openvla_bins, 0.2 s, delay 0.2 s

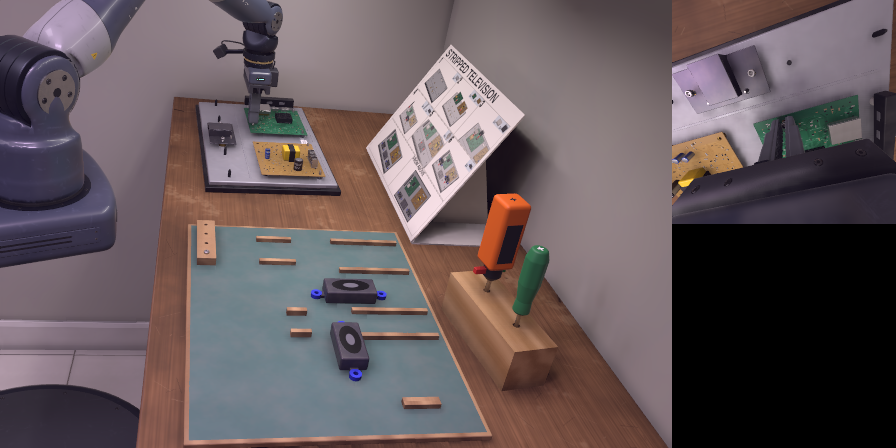R -187 -243 1586, -15 86 48, -21 -51 84, 8. Base. Camera 635, 14 -86 -48

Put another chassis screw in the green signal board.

127 128 128 128 128 128 1 128 128 128
